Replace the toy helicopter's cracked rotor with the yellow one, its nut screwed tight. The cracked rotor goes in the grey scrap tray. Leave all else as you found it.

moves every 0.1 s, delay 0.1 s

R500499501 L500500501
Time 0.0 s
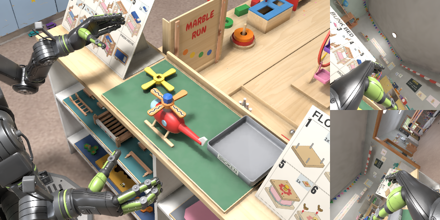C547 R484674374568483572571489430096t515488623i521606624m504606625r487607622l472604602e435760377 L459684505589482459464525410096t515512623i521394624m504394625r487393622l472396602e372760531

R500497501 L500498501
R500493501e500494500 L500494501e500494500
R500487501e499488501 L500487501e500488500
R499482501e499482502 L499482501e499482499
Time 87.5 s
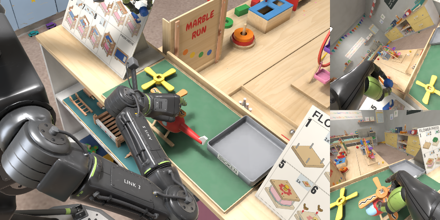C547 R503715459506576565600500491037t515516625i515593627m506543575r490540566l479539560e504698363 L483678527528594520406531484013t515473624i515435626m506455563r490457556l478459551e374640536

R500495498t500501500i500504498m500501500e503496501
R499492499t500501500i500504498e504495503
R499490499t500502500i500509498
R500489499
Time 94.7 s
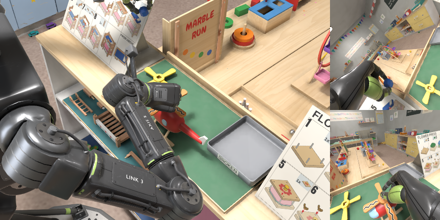C547 R502706459506576565600500491000t515543625i516561625m506544574r490540566l479539560e506695366 L483678527528594520406531484013t515473624i515435626m506455563r490457556l478459551e374640536

Rt500475500i499514500
Rt500469500i499522500
hold
hold
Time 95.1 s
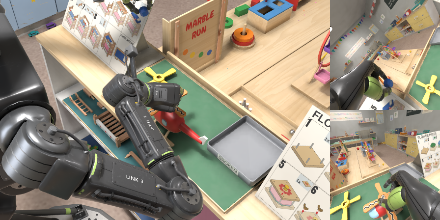C547 R502706459506576565600500491031t515516625i515579626m506544574r490540566l479539560e506695366 L483678527528594520406531484013t515473624i515435626m506455563r490457556l478459551e374640536

hold
hold
hold
R500500498
R500507498
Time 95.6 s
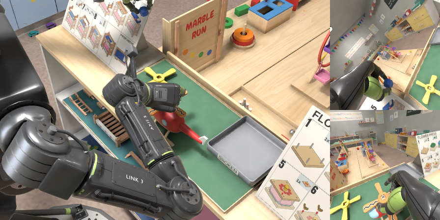C547 R503706459506576565600500491037t515511625i515582625m506544574r490540566l479539560e506695366 L483678527528594520406531484013t515473624i515435626m506455563r490457556l478459551e374640536

R499515499e498504494 Lt500490498
R499517499e498504494
R500515498
R500512498
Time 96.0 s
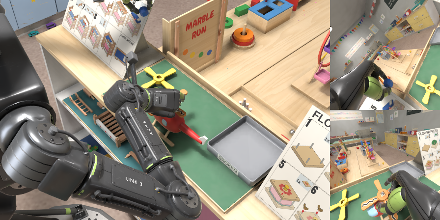C547 R502713459506576565600500491037t515511625i515582625m506544574r490540566l479539560e505697364 L483679527528594520406531484013t514473624i515435626m506455563r490457556l478459551e374640536

R500510499
R500505499
hold
hold
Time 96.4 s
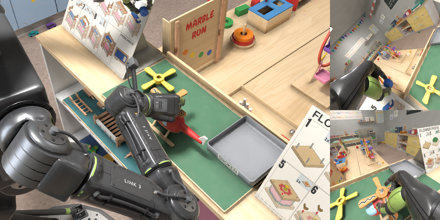C547 R503715459506576565600500491037t515511625i515582625m506544574r490540566l479539560e504698363 L483678527528594520406531484012t514473624i515435626m506455563r490457556l478459551e374640536

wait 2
Rt500506500i500495500
hold
Ri500495500
Rt500504500i500495500
Rt500504500i500495500
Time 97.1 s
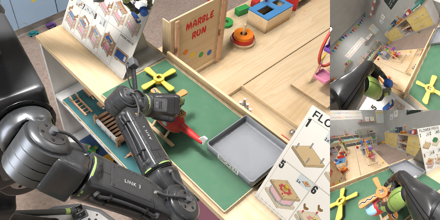C547 R503715459506576565600500491028t515517625i515576626m506544574r490540566l479539560e504698363 L483678527528594520406531484012t514473624i515435626m506455563r490457556l478459551e374640536

Rt500504500i500494500
Rt500505500i500494500
Rt500505500i500494500
Rt500505500i500494500
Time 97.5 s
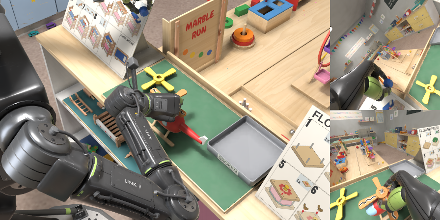C547 R503715459506576565600500491021t515521625i515570626m506543574r490540566l479539560e504698363 L483678527528594520406531484012t514473624i515435626m506455563r490457556l478459551e374640536

Rt500505499i501494499
Rt501512497i502487497m500500497r500500498l500500498
Rt501519495i503480494r500500497l501500497
Rt502520495i503480494m500500497r500500497
Rt502521494i503478493m500500497r500500497l501501497
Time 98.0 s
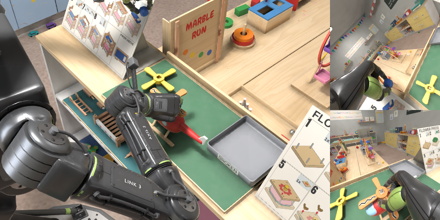C547 R503715459506576565600500491019t515523624i515569626m506544571r490540564l479539557e504698363 L483679527528594520406531484012t514473624i515435626m506455563r490457556l478459551e374640536

Rm500500497r500500497
Rt501515497i502484496m500500497r500500497l500500498
Rt500509499i501490498m500500497r500500497l500500498
Rm500500497l500500498
